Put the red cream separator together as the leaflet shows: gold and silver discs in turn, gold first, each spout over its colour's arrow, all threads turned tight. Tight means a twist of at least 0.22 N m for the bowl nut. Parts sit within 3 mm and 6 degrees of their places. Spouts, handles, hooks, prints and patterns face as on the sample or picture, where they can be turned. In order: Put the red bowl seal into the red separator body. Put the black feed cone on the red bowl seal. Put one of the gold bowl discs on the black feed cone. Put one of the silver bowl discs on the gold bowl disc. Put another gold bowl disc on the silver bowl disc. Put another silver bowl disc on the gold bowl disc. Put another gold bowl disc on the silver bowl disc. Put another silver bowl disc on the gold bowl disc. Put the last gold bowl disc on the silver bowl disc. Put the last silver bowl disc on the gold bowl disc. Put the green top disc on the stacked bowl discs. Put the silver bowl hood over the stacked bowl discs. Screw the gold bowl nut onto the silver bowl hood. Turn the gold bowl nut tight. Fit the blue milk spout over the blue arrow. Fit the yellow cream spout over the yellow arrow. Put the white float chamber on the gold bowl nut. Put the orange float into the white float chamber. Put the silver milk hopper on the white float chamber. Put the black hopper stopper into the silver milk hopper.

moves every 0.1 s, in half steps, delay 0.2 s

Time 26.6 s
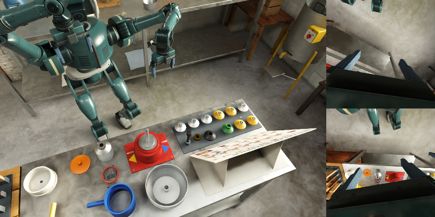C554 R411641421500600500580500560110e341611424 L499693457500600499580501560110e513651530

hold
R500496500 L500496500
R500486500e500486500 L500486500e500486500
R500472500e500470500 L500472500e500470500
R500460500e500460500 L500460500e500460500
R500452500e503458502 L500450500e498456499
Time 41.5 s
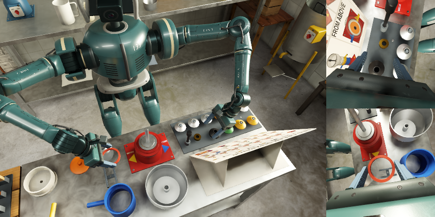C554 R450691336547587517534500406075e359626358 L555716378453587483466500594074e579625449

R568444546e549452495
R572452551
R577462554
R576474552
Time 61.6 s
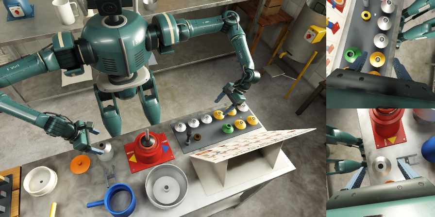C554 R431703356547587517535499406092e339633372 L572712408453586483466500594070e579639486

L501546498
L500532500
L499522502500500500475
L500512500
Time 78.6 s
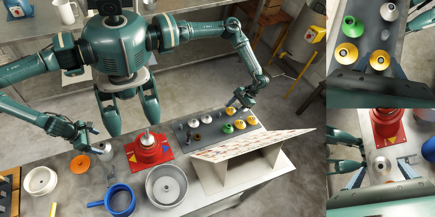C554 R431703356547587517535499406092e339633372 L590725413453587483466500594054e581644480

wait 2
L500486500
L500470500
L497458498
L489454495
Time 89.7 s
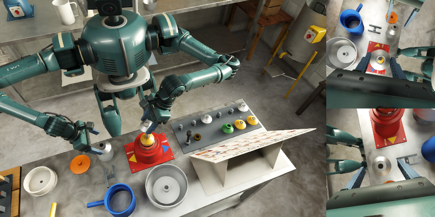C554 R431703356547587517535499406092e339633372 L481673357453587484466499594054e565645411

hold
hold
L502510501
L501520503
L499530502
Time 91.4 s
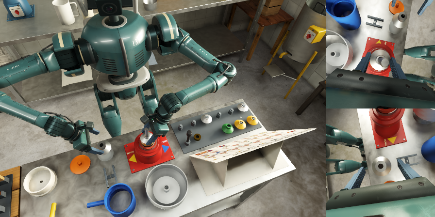C554 R431703356547587517535499406092e339633372 L480695357453587483466500594054e564656413

L500500500
hold
L500492500
L500482500
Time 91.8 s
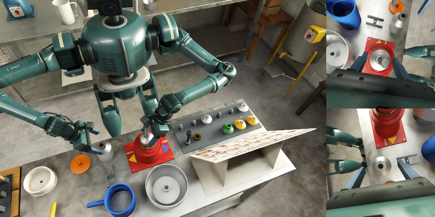C554 R431703356547587517535499406092e339633372 L480695357453587482466500594070e564657413

L511476505
L529472510
L556478516
L581492526
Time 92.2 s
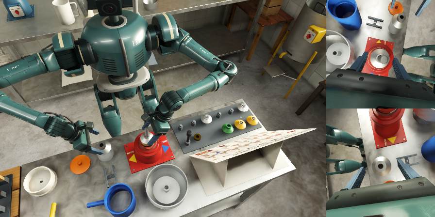C554 R431703356547587517535499406092e339633372 L482691357453587482466500594070e565655414

L594506530
L600514531
L598518530e534490581
L595522531503500499500
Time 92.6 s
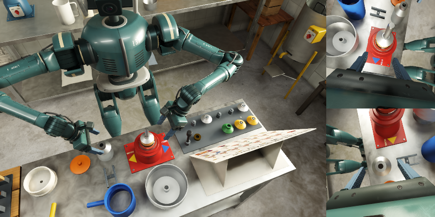C554 R431703356547587517535499406092e339633372 L501690363453586482466501594070e574653427

L596524529
L598526530
L598524530
L595524531
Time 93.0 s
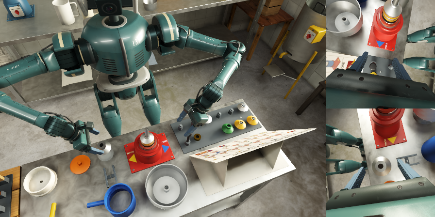C554 R431703356547587517535499406092e339633372 L523695369453587483466500594070e580652445

L595524531
L600524531
L598524530
L598524530
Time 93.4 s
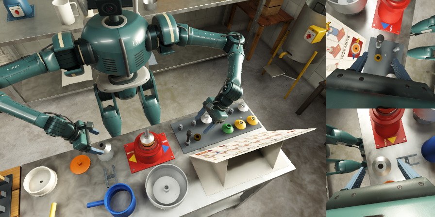C554 R431703356547587517535499406092e339633372 L547701377453586482465500594070e582650461

L596524529
L595526531
L595524531502502501500
L598524530
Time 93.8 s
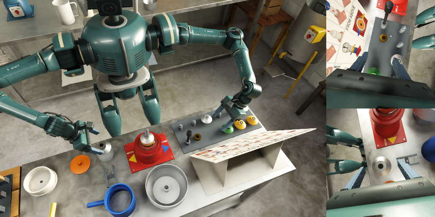C554 R431703356547587517535499406092e339633372 L566706383453586482465501594070e582649466

L593522527
L589522526
L574520523e501502481
L548512515
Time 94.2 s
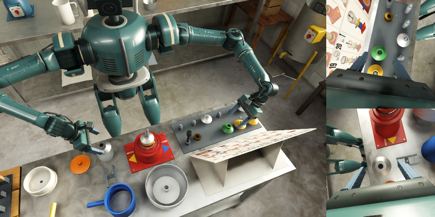C554 R431703356547587517535499406092e339633372 L588711389452586483466500594070e582650466

L526506508
hold
hold
hold
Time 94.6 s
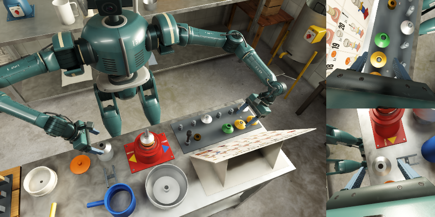C554 R431703356547587517535499406092e339633372 L597714392452586483466500594070e582651463

L501512498
L501524498
L500538500
L501542498501500498500
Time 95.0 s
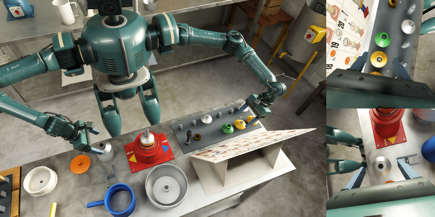C554 R431703356547587517535499406092e339633372 L597715392453586483466500594070e582651462

L501536498
L500524500500498500475
L500514500
L500506500
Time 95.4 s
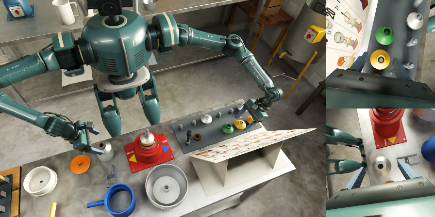C554 R431703356547587517535499406092e339633372 L597723392453587483466500594070e582654460

hold
hold
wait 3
L500486500
L500470500
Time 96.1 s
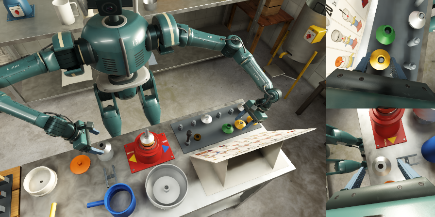C554 R431703356547587517535499406092e339633372 L597725392453587483465500594054e581655460

L496458499
L489454495
L465454488
L437458479
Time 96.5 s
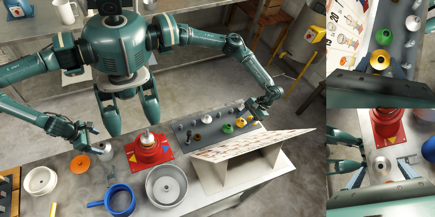C554 R431703356547587517535499406092e339633372 L597718392453587483465500594054e582652462

L419460474
L408462472
L406462470
L405462469
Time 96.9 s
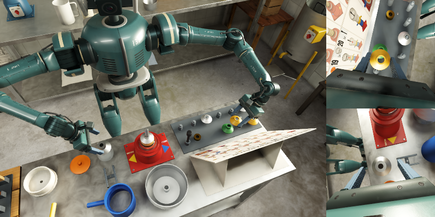C554 R431703356547587517535499406092e339633372 L585709388453587483465500594054e582649466

L403462468
L403462468498500499500
L405464469e502496472
L404462471
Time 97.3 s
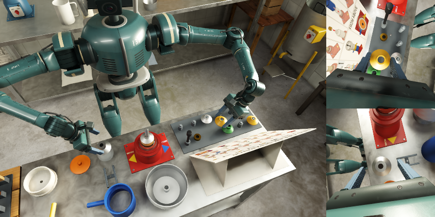C554 R431703356547587517535499406092e339633372 L563701381453587483465499594054e582648465

L405462469
L406464470499500502500
L403462468
L403462468
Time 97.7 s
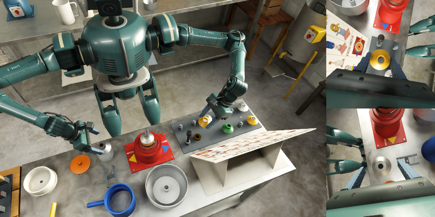C554 R431703356547587517535499406092e339634372 L542693375454587483465500594054e583648458

L406464470
L406464470
L405462469e478488422
L405462469
